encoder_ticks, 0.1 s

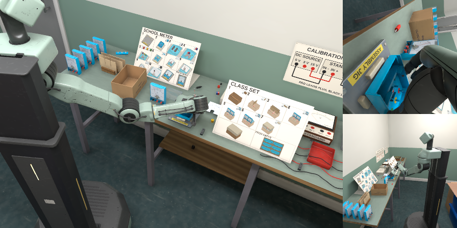R joints 77 50 48 53 -107 -147, 397 -596 847, 59 -23 -77, 37 93 1, 62, tips 21 1 149, 20 109 150, 8 54 76, -14 51 68. Torso joints 539. Base. Camera -829 -600 1947, 73 5 -68, 9 -100 2
2927,2620,2595,2650,826,380,62,21,1,149,20,109,150,8,54,76,-14,51,68,539,0,0,2048

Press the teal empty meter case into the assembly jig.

2927,2619,2594,2649,827,380,46,21,30,148,22,81,149,8,53,77,-13,51,68,539,0,0,2048
